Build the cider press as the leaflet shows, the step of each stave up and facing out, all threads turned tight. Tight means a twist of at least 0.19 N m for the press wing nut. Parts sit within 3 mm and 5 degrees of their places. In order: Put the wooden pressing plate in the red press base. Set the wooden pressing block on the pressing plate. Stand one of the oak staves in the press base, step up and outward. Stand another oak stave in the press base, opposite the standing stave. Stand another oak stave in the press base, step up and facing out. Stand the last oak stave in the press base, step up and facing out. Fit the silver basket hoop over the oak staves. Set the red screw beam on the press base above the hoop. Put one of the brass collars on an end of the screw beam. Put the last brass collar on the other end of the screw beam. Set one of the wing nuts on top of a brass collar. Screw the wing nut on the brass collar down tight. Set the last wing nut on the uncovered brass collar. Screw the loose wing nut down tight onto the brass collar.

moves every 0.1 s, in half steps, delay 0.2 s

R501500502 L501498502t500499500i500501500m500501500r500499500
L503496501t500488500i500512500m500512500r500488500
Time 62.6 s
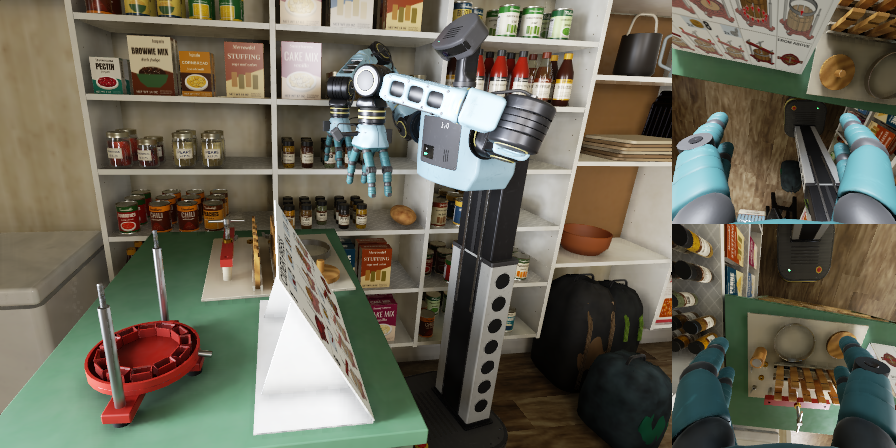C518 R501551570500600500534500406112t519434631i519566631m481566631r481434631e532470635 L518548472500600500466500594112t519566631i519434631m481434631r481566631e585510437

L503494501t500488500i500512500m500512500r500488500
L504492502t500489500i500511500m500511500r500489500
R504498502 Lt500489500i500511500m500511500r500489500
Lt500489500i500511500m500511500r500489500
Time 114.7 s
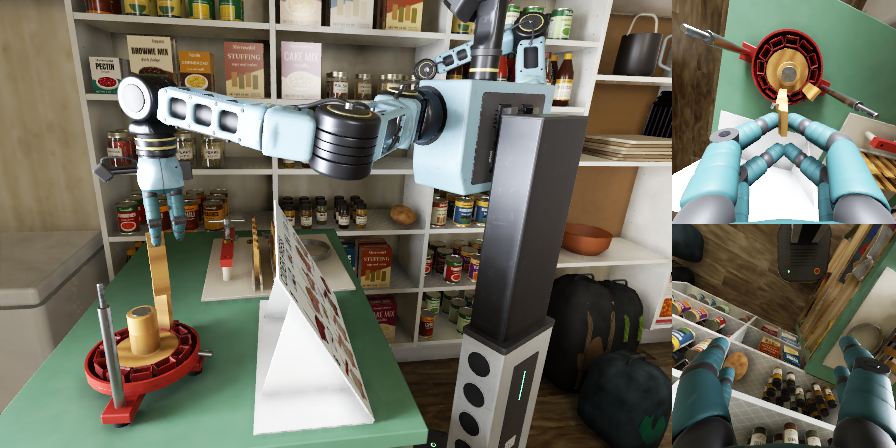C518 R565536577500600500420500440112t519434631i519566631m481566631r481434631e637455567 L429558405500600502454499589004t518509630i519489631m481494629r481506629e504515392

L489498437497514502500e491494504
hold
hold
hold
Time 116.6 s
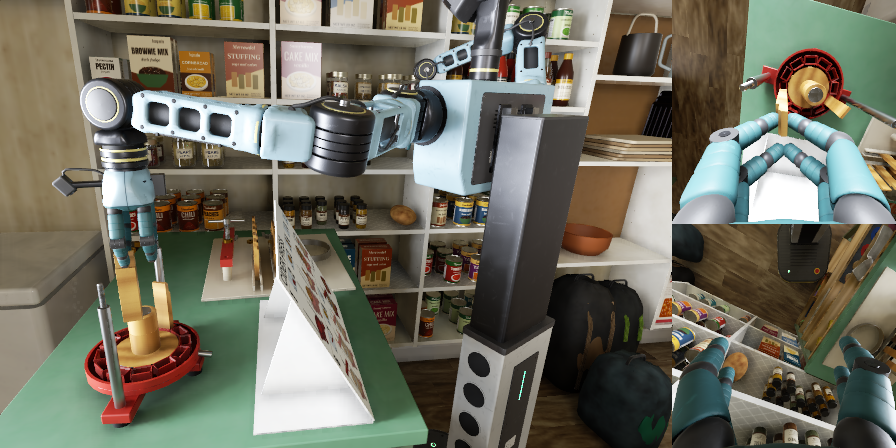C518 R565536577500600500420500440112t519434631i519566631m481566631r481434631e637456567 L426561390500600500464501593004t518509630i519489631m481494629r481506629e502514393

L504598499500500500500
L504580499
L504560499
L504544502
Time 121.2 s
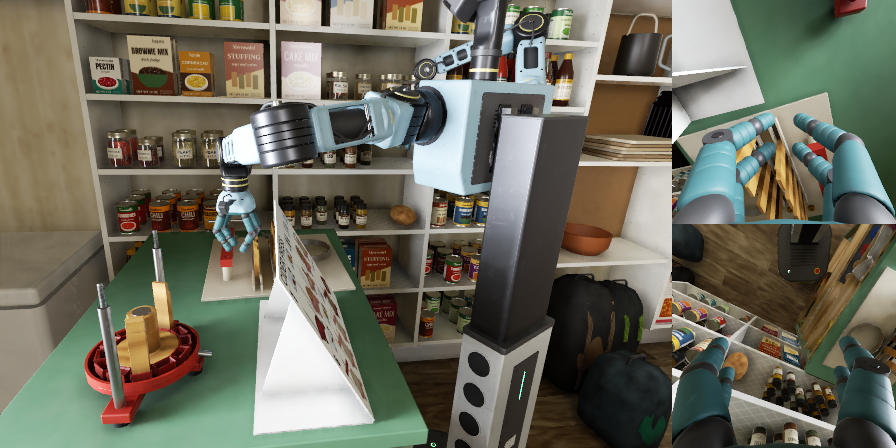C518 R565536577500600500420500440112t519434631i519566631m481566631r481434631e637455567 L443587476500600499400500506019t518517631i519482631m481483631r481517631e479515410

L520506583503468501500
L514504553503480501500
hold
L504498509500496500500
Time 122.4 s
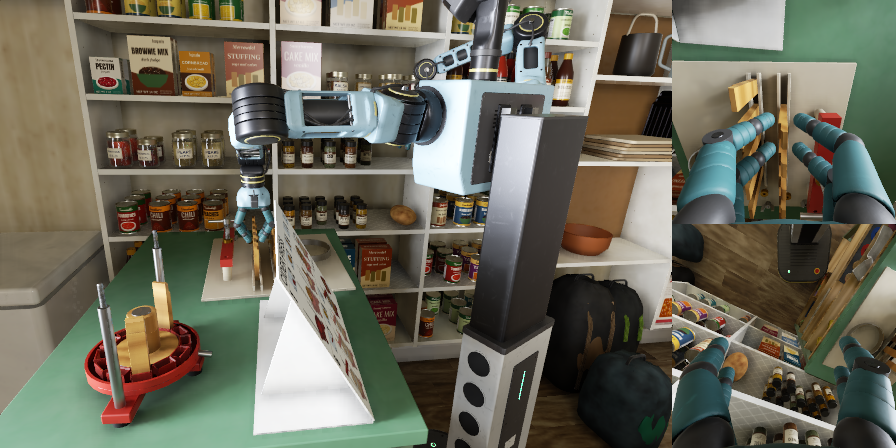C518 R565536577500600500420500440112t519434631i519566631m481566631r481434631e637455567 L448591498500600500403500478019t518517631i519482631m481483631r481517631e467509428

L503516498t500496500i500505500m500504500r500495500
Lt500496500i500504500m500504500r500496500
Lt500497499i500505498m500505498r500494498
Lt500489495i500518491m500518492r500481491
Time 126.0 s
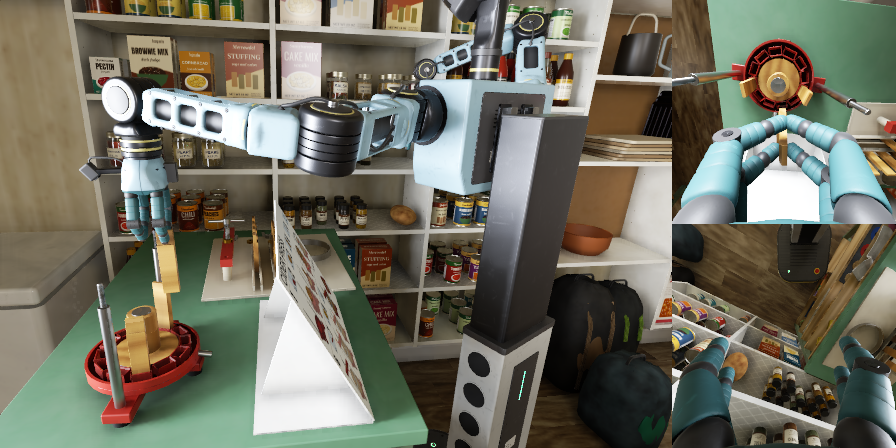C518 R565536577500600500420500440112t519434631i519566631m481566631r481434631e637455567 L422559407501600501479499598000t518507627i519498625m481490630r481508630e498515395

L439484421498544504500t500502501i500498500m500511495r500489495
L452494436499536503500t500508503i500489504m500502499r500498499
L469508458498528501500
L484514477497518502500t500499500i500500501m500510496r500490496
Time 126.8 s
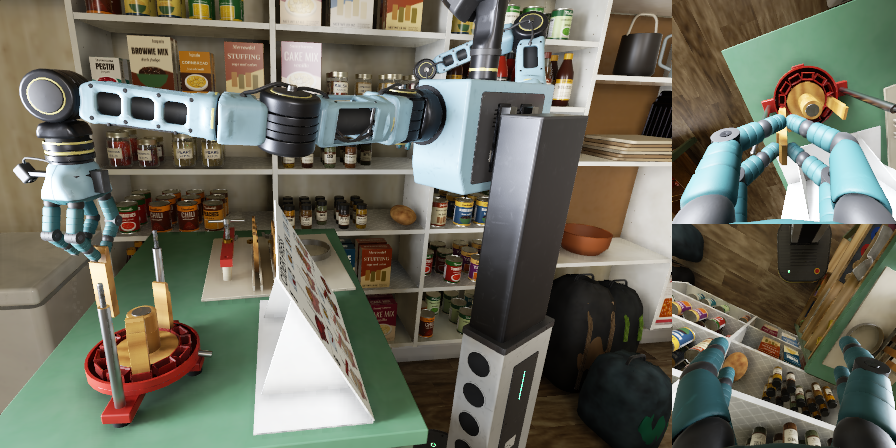C518 R565536577500600500420500440112t519434631i519566631m481566631r481434631e637455567 L408558388500600501516499599000t518508627i519497625m481490630r481509630e483510406

Lt500492496i500511493m500524486r500476486
Lt500499499i500503498m500515492r500484492
Lt500505503i500494503m500506498r500494498
Lt500508503i500490504m500502499r500498499
Lt500506503m500503499
Lt500493497i500508496m500517492r500483492
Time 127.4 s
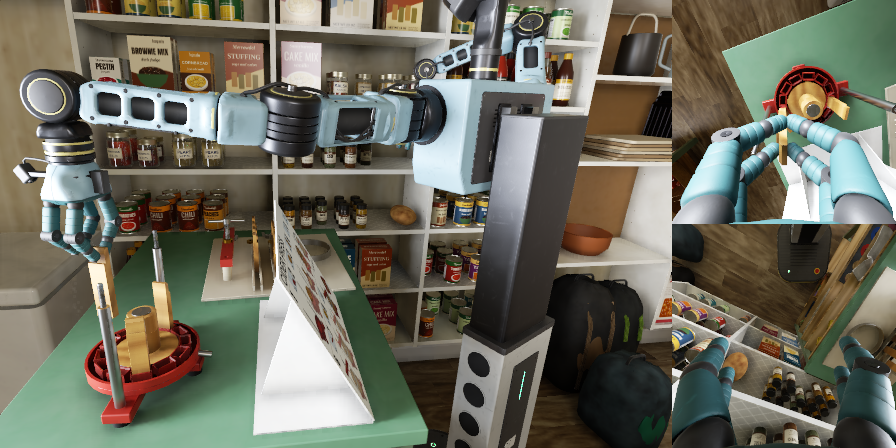C518 R565536577500600500420500440112t519434631i519566631m481566631r481434631e637455567 L408558388500600500516500599000t519510628i519496626m481489630r481509630e483510406

Lt500480490i500526483m500531481r500469480
L503506501t500475484i500534474m500538471r500462470
L504520502498500501500t500484490i500523483m500535475r500466475
L506546501t500491495i500515491m500527483r500473483
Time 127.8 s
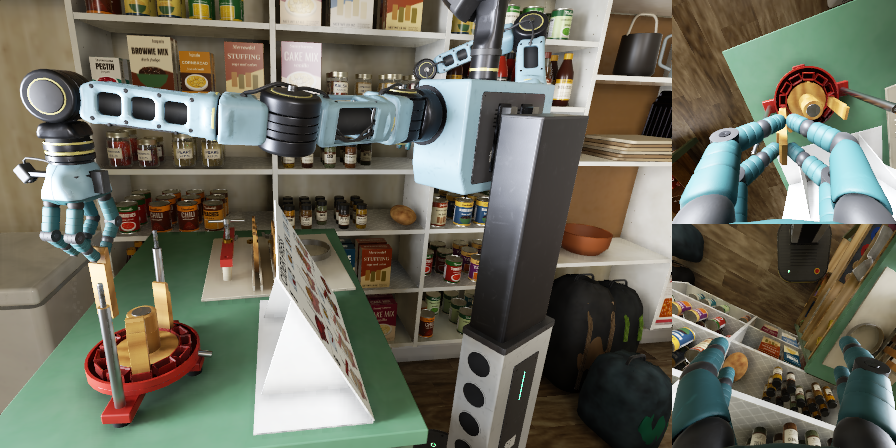C518 R565536577500600500420500440112t519434631i519566631m481566631r481434631e637455567 L408558388500600500516500599000t519508627i519497625m481490630r481509630e483510406

L506576501t500497499i500506497m500519490r500481490
L506596498t500503502i500497502m500510496r500490496e503522501
L504602499t500508503i500489504m500502499r500498499
L504586499t500507503i500490504
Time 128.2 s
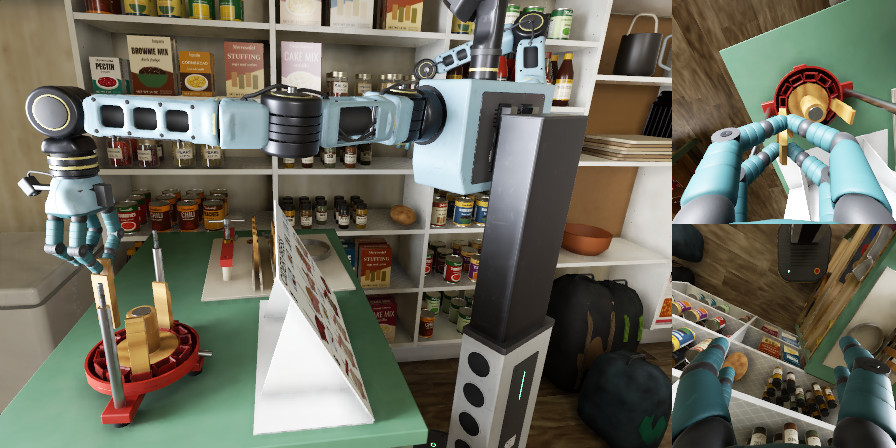C518 R565536577500600500420500440112t519434631i519566631m481566631r481434631e637455567 L408565388500600499516501599000t519508627i519497625m481490630r481509630e484511405

L504566499t500498499i500502499m500512495r500488495
L504548499t500483492i500522488m500527485r500473484
L503538501t500474484i500535474m500539471r500462470
L503532501t500481488i500527479m500538471
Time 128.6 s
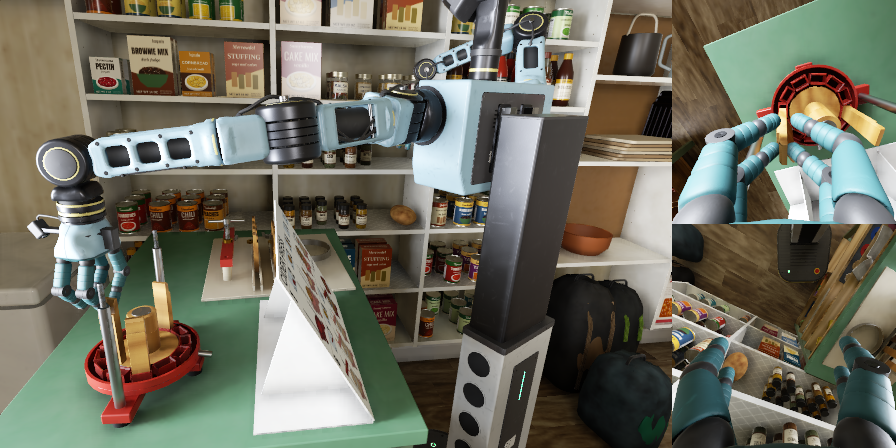C518 R565536577500600500420500440112t519434631i519566631m481566631r481434631e637455567 L408581388500600499516501599008t519514630i519489628m481489630r481510630e483514406

L503528501t500487493i500518487m500531479r500469479
L504520499t500494497i500510494m500523487r500477487
Lt500500501i500502499m500515493r500485493
Lt500506503i500492504m500505498r500495498
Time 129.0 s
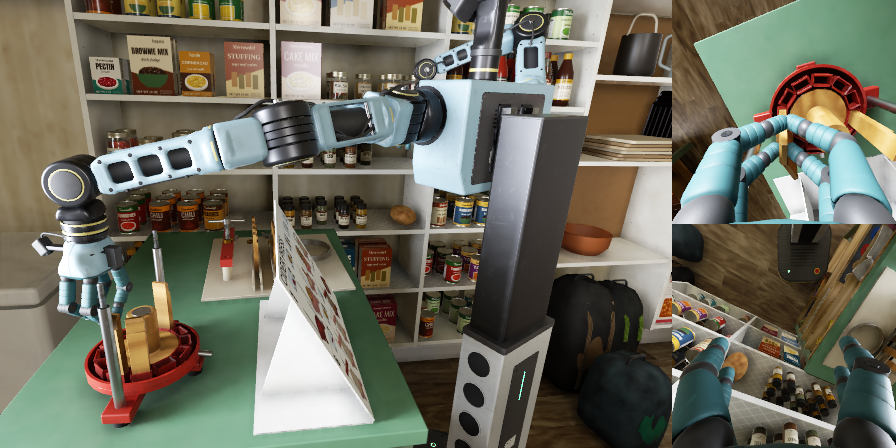C518 R565536577500600500420500440112t519434631i519566631m481566631r481434631e637455567 L408587388500600500516500599000t519507626i519497624m481490630r481509630e481515408

L504500499t500508503i500489504m500502499r500498499
Lt500506502i500491504r500497499
Lt500491496i500512494m500520490r500480490
Lt500478488i500530480m500534478r500467477
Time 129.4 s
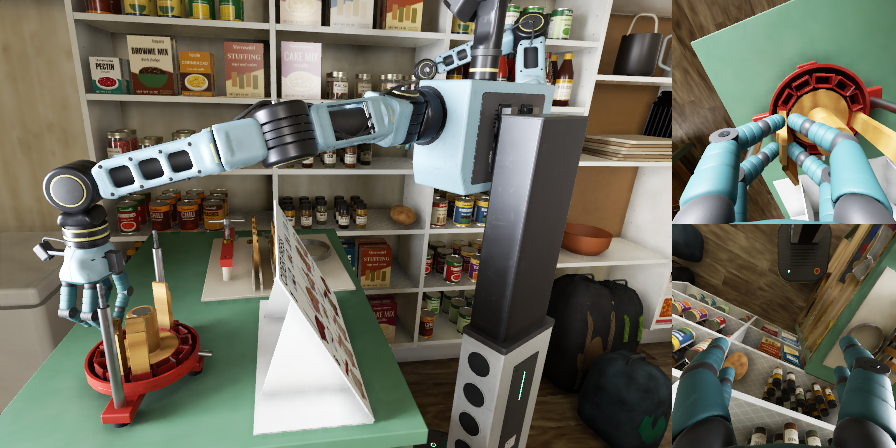C518 R565536577500600500420500440112t519434631i519566631m481566631r481434631e637455567 L409589388500600500516500599005t519513629i519492627m481489630r481510630e481515408

Lt500475485i500534474m500538471r500462470
Lt500485491i500522484m500534476r500466476
Lt500491495i500513492m500526484r500474484
Lt500497499i500505498m500518491r500482491
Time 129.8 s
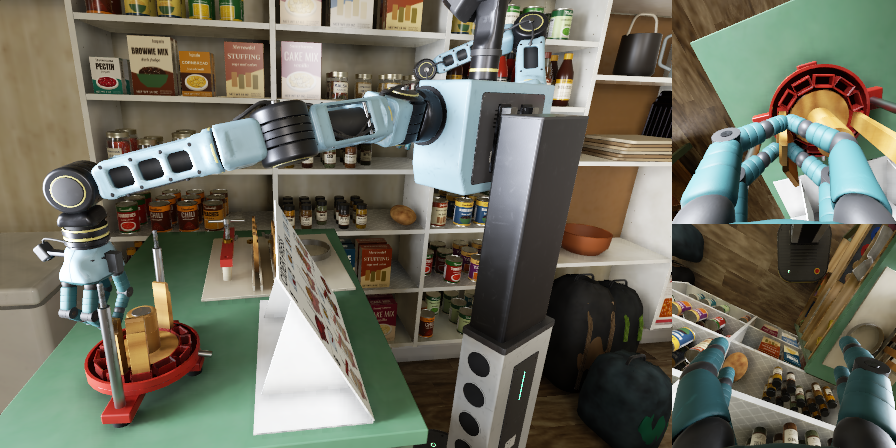C518 R565536577500600500420500440112t519434631i519566631m481566631r481434631e637455567 L408589388500600500516500599000t519507627i519498624m481490630r481509630e481515408

L503498501t500503502i500496502m500509496r500491496
Lt500508503i500489504m500502499r500498499
Li500490504
Lt500497499i500504498m500513494r500487494
Lt500483491i500524486m500529483r500472483
Lt500474485i500534475m500538472r500462471
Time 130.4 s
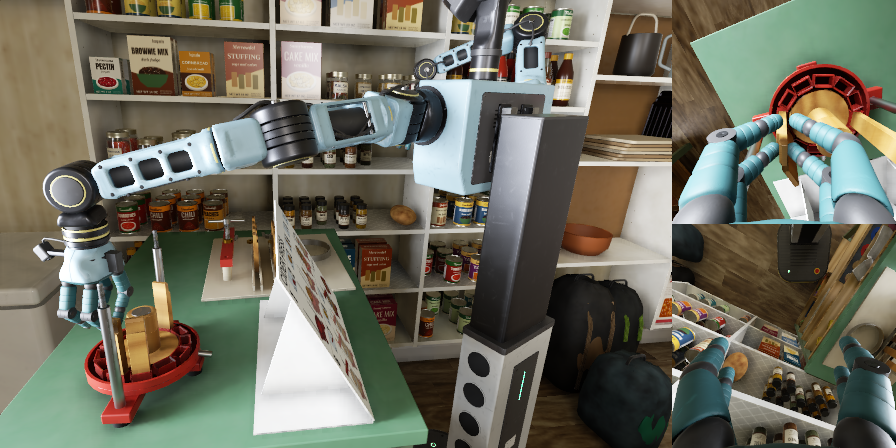C518 R565536577500600500420500440112t519434631i519566631m481566631r481434631e637455567 L408589388500600500516500599008t519514629i519490628m481488630r481510630e481515408

Lt500481489i500526481r500463472
Lt500488494i500517489m500530481r500470480
Lt500494497i500509495m500522488r500478487
Lt500500501i500500499m500514494r500486493
Lt500506503i500491504m500504499r500495499
Lt500507503i500489504m500502499r500498499
Lt500504501i500494503m500504498r500495498
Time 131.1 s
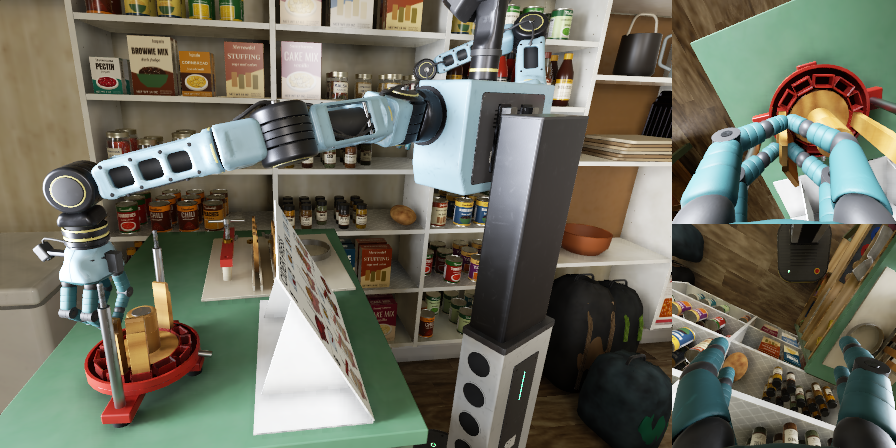C518 R565536577500600500420500440112t519434631i519566631m481566631r481434631e637455567 L408589388499600500516500599000t519509627i519497625m481490630r481509630e481515408

Lt500489495i500515493m500521489r500479489
Lt500477487i500531480m500535477r500466476
Lt500477486i500532476m500538472r500462471
Lt500484491i500522484m500534477r500466476
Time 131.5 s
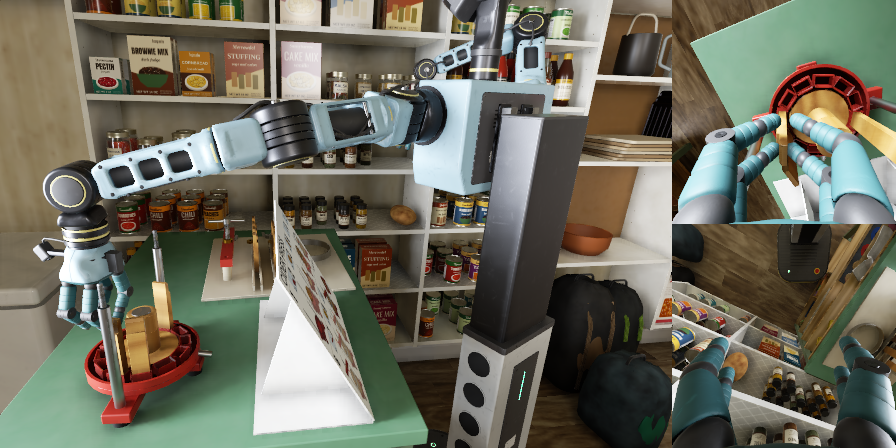C518 R565536577500600500420500440112t519434631i519566631m481566631r481434631e637455567 L408589388500600500516500599003t519511628i519492627m481489630r481509630e481515408

Lt500491495i500514491m500526484r500473483
Lt500497499i500505497m500518491r500482491
Lt500503502i500496502m500509496r500491496
Lt500508503i500490504m500502499r500498499
Lt500507503
Lt500497499i500504498m500513494r500487494
Lt500482491i500523486m500528483r500471483
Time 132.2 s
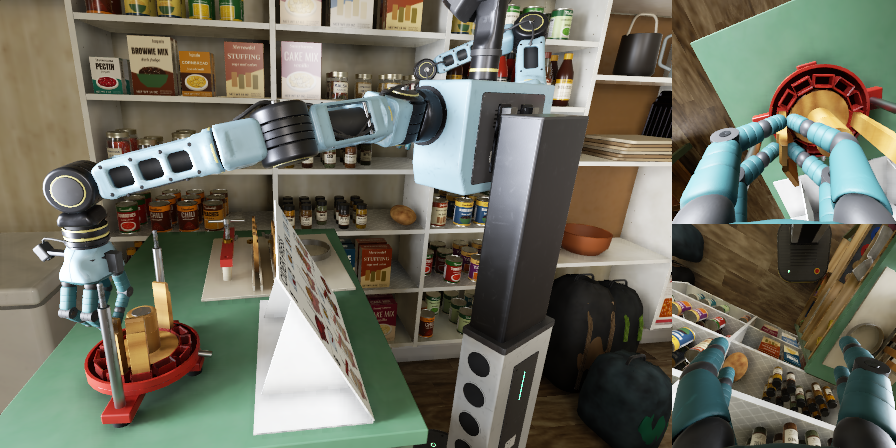C518 R565536577500600500420500440112t519434631i519566631m481566631r481434631e637455567 L408589388499600500516500599001t519511629i519494626m481489630r481510630e481515408

Lt500474484i500534474m500538471r500462470
Lt500481488i500526480m500537473r500463472
Lt500488493i500517489m500530481r500470480
Lt500494497i500509495m500523488r500478487
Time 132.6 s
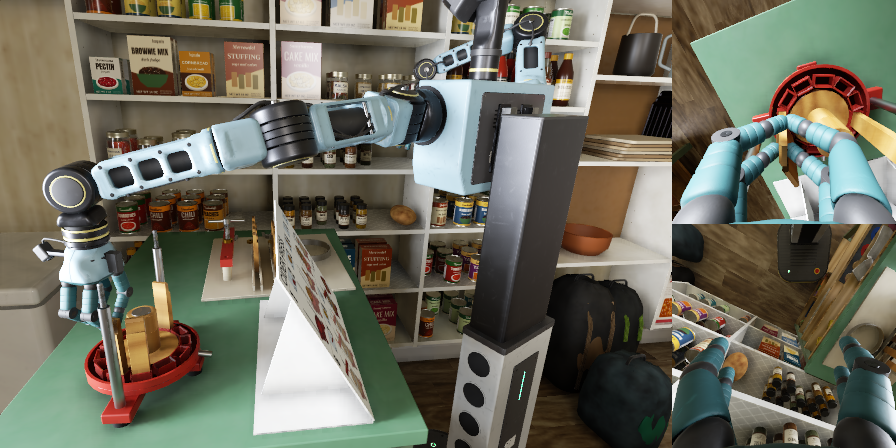C518 R565536577500600500420500440112t519434631i519566631m481566631r481434631e637455567 L408589388500600500516500599000t519507627i519498624m481490630r481508630e481515408

Lt500501500i500501500m500514494r500486493
Lt500506503i500491504m500505499r500496499
Lt500507503i500489504m500503499r500498499
Lt500504502i500493503m500505498r500496498
Lt500490495i500514493m500521489r500479489
Lt500477487i500530480m500534477r500465476
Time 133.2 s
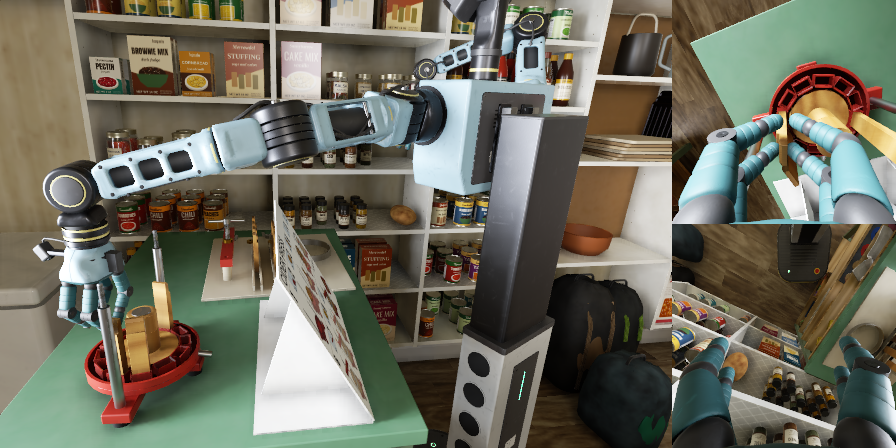C518 R565536577500600500420500440112t519434631i519566631m481566631r481434631e637455567 L408589388499600500516500599008t519514630i519490627m481489630r481510631e481515408

Lt500476485i500532476m500538471r500462470
Lt500485491i500521485m500534477r500466476
Lt500491496i500513492m500527484r500474484
Lt500497499i500505498m500518491r500482491
Lt500503502i500496502m500509496r500491496
Lt500508503i500489504m500502499r500498499
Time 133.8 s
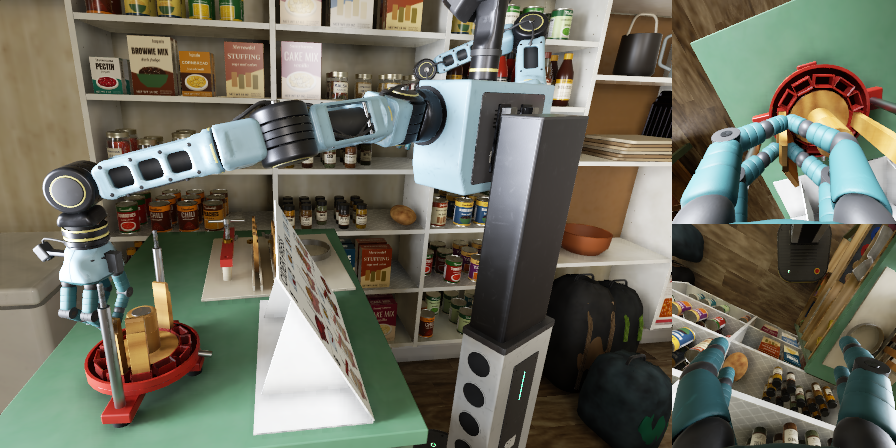C518 R565536577500600500420500440112t519434631i519566631m481566631r481434631e637455567 L408589388499600500516500599000t519508627i519498624m481490630r481509630e481515408

Li500490504
Lt500497499i500504499m500513495r500487494
Lt500482491i500523486m500529483r500472482
Lt500474484i500534474m500539471r500462470
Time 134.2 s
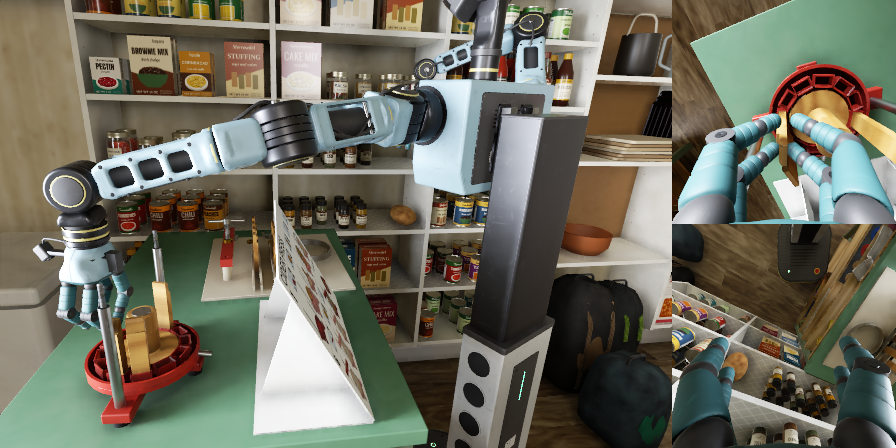C518 R565536577500600500420500440112t519434631i519566631m481566631r481434631e637455567 L408589388500600500516500599010t519515630i519489628m481488630r481510630e481515408

Lt500481488i500526480m500537472r500463472
Lt500488493i500517488m500530480r500470480
Lt500495498i500509495m500522488r500477488
Lt500501501i500501500m500514494r500486494
Lt500507503i500491504m500504498r500495498
Lt500507503i500490504m500503499r500497499
Lt500507503i500489505m500499500r500501500
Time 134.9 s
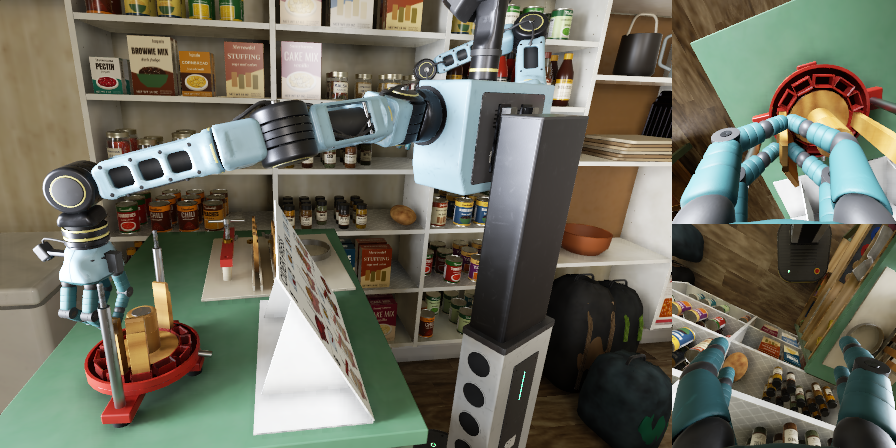C518 R565536577500600500420500440112t519434631i519566631m481566631r481434631e637455567 L408589388499600500516500599000t519509627i519497625m481490630r481510630e481515408

Lt500507502i500489503m500496500r500505500
Li500491502m500494500r500507500
L504492499
L504476499i500498501m500497501r500504501
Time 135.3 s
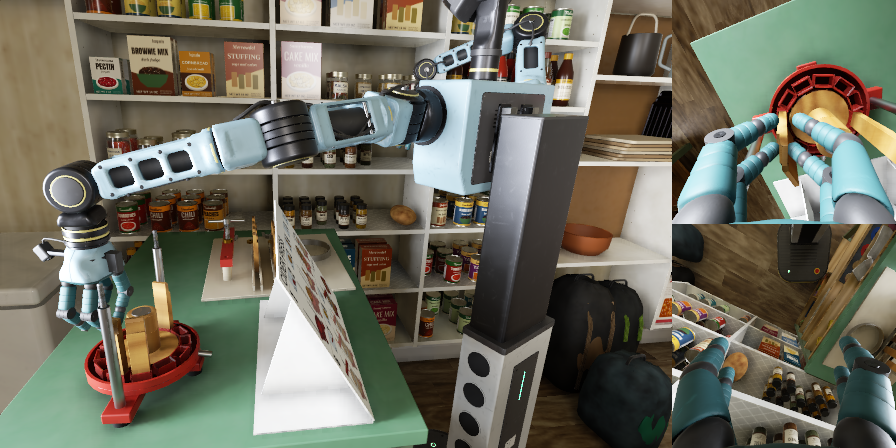C518 R565536577500600500420500440112t519434631i519566631m481566631r481434631e637455567 L408589388500600500516500599015t519517631i519485630m481487631r481512631e481515408

L504450499500494500500t500499500
L504414502500484500500
L507392507500474500500i500501500e520488479
L515386519500468500500t500499500
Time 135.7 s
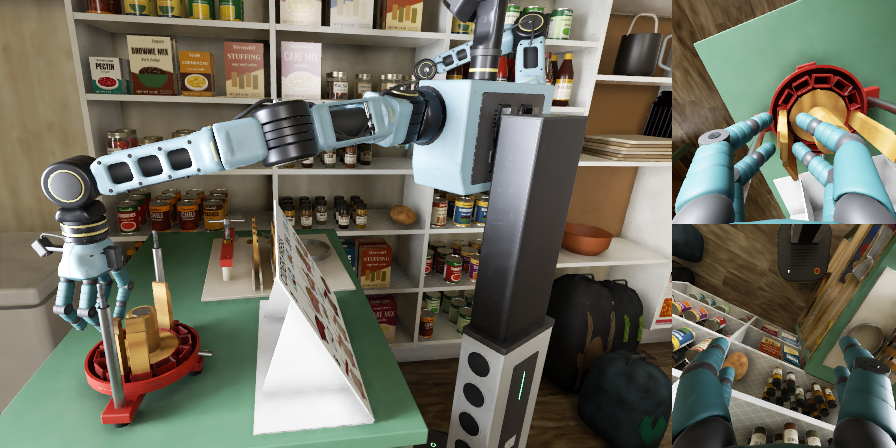C518 R565536577500600500420500440112t519434631i519566631m481566631r481434631e637455567 L408586388499600500515500599023t519520631i519480631m481483631r481518631e482515407

L525402536500464500500i500501500
L537432562499464498500
L550464587499462498500t500499500i500501500
L560492606499460498500i500501500e550510466
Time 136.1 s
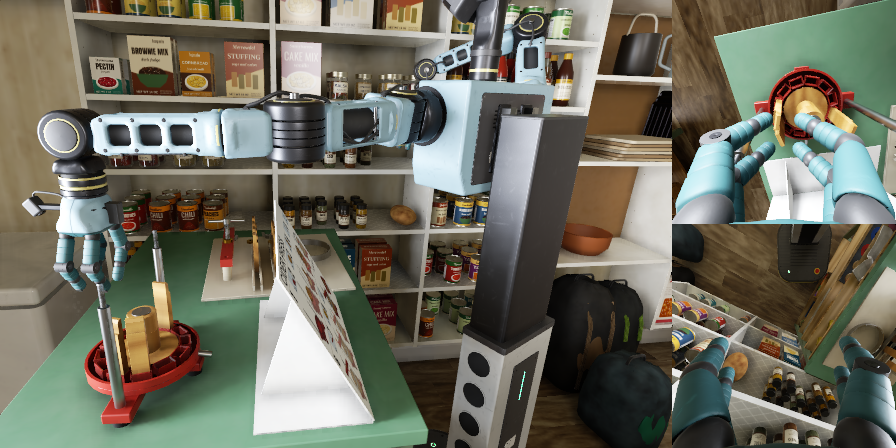C518 R565536577500600500420500440112t519434631i519566631m481566631r481434631e637456567 L410569391499600500499500600021t519518631i519481631m481483631r481518631e486513403

L567510616502458499500e546516471
L566518622502458499500e537518480
L566522625503458498500e521512488
L561522628503458498500e511510495
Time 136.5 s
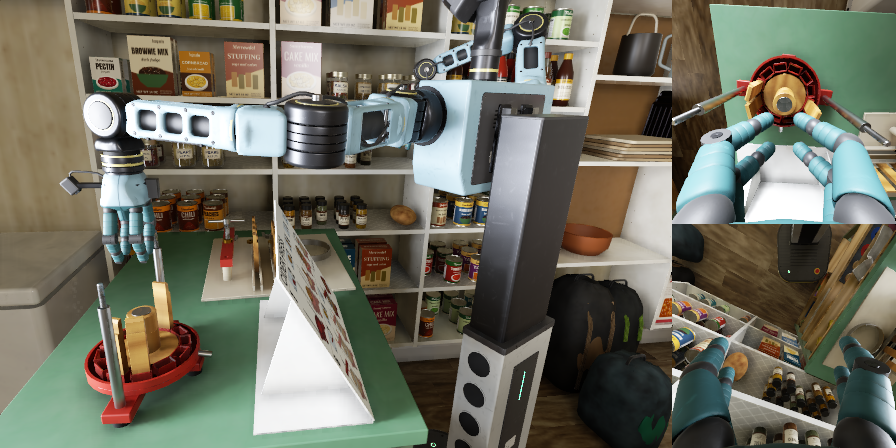C518 R565536577500600500420500440112t519434631i519566631m481566631r481434631e637455567 L418565407499600498477502597019t519518631i519482631m481483631r481518631e494514397

L557524630503456498500e497506502
L553522631502456499500e485506510
Re501502502 L548524632502456499500
L544522635502458499500
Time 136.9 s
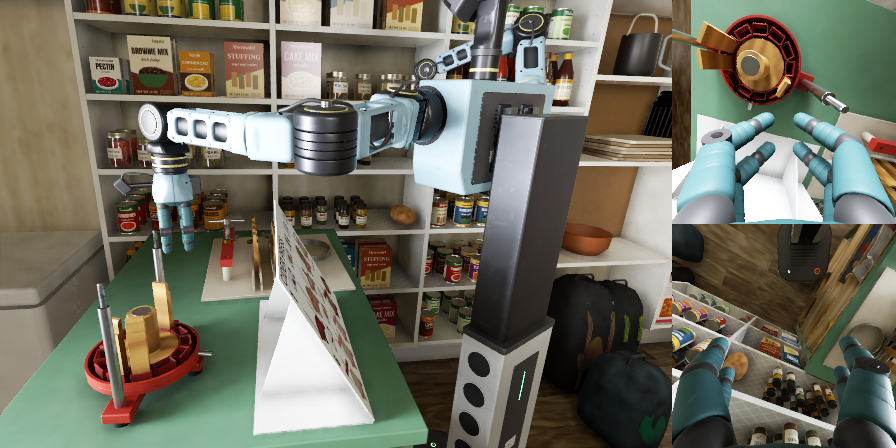C518 R565536577500600500420500440112t519434631i519566631m481566631r481434631e637455567 L427569428499600499454501589019t519517631i519482631m481483631r481518631e497515395

L537524637502458499500
L533522637502456499500
L530522637503456501500
L530522637503456501500
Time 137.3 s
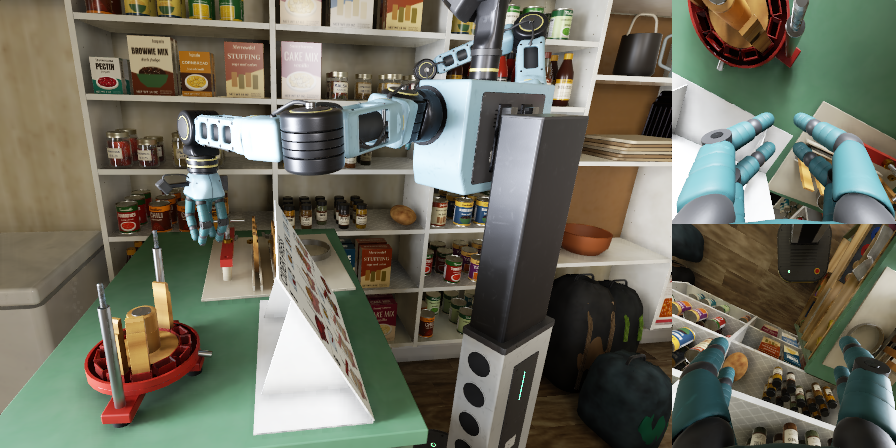C518 R565536577500600500420500440112t519434631i519566631m481566631r481434631e637456567 L434573450500600498434501575019t519517631i519482631m481483631r481518631e491516399

L530522637503458501500
L530524637502458499500
L529522638502456499500
L527524636502456499500
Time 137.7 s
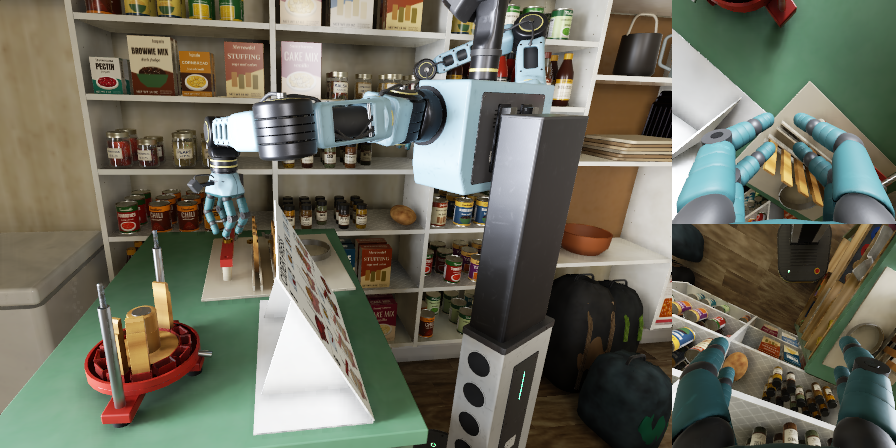C518 R565536577500600500420500440112t519434631i519566631m481566631r481434631e637456567 L438577472499600499417500556019t519517631i519482631m481483631r481518631e480513409

L526524637503456501500
L527522636503458501500
L529522638503458501500
L529522638503458501500e467494629
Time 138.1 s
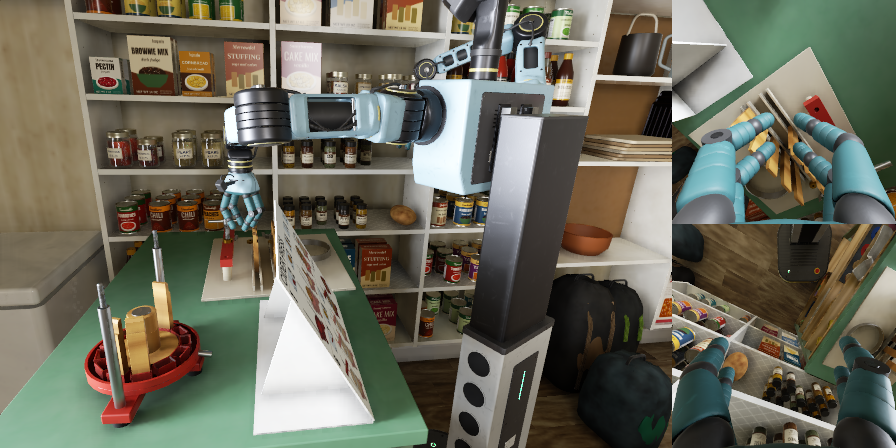C518 R565536577500600500420500440112t519434631i519566631m481566631r481434631e637455567 L442581495500600499406501534019t519517631i519482631m481483631r481518631e469510426

L529522638501456502500e476496632
L527522636501456502500e489500636
L527522636501456502500e500506635
L525522633503458501500
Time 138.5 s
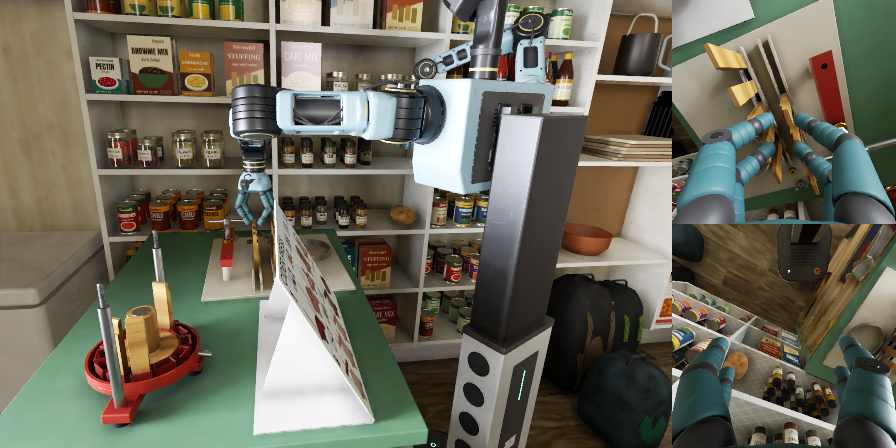C518 R565536577500600500420500440112t519434631i519566631m481566631r481434631e637455567 L446585518500600499401500510019t519517631i519482631m481483631r481518631e462509446

L523518620503462501500
L520514593503470501500
L516508562501480502500
L509504530
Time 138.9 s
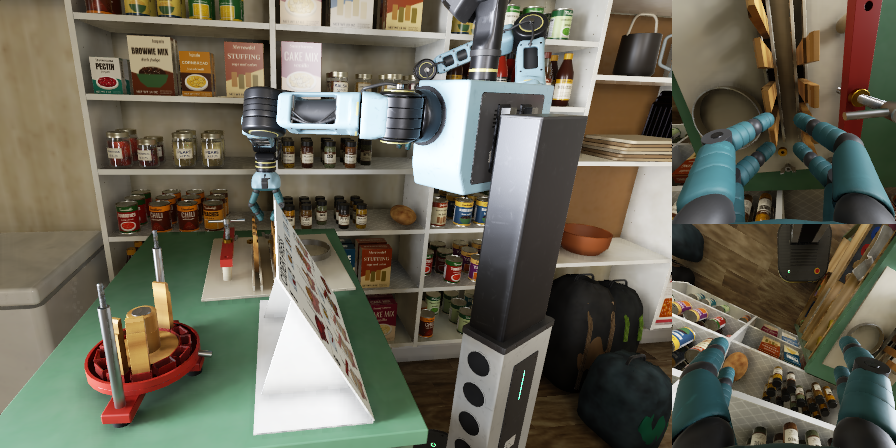C518 R565536577500600500420500440112t519434631i519566631m481566631r481434631e637456567 L449589540500600499401500486019t519517631i519482631m481483631r481518631e463511468

hold
L501500502
hold
hold
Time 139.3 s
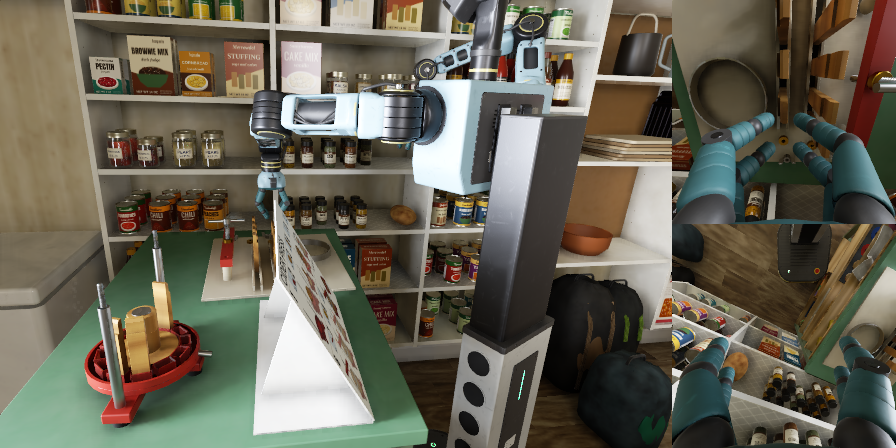C518 R565536577500600500420500440112t519434631i519566631m481566631r481434631e637456567 L451590548500600499403500478019t519517631i519482631m481483631r481518631e465512476

hold
hold
L503510498
L503522498
L503532498503502501500
